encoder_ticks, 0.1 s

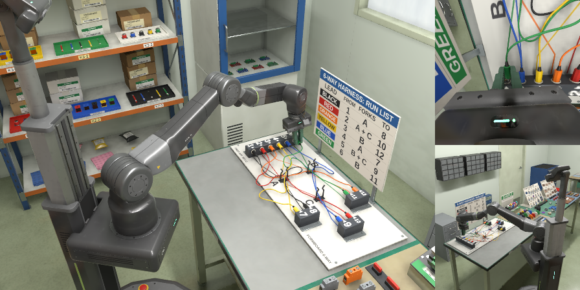R joints -56 78 27 -3 69 -65, 554 603 66, 11 7 -99, -83 -54 -13, 13. Torso joints 503. Base. Camera 559 -887 1054, -19 80 -56, 98 21 -4
1407,2933,2350,2010,2832,1303,13,503,0,0,2048

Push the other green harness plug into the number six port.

1408,2955,2324,2009,2828,1282,0,503,0,0,2048
